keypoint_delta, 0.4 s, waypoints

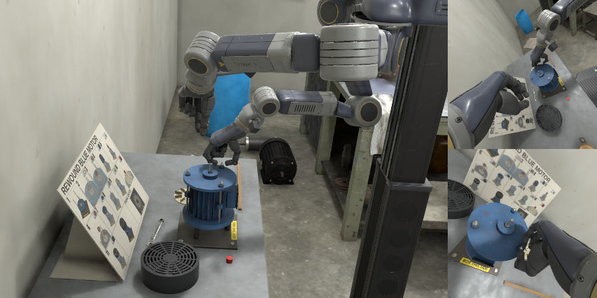R 31 705 1370, -1 100 0, -100 -1 8, 10, tips 17 29 106, 18 65 108, 6 44 70, -10 41 61, -22 39 55. L -24 476 1114, 0 100 0, 14 0 -99, 3, tips 15 -38 125, 23 -55 125, 6 -56 125, -10 -40 66, -21 -39 59. Base. Camera 898, 2 43 90, 100 -5 0

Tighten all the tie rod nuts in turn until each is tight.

R498468500508499514502500487t500500500i500500500m500500505r501500505l501499504 L500500500501500496499500505t500500500i500500499m500500500r500500500l500500500 B500500500
